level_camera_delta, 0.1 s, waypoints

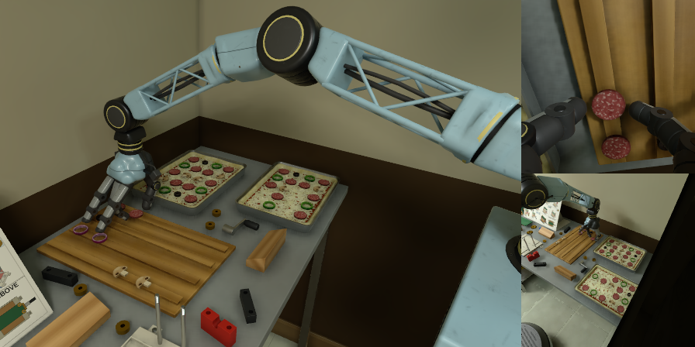R -302 595 885, -1 100 0, -61 0 -80, 46, tips 0 -36 176, 30 124 158, 0 33 178, -30 124 158. Camera 1515, 4 46 89, 100 -8 0

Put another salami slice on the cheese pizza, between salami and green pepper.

R500506500500501501501t500500500i500501498m500500500r500501498
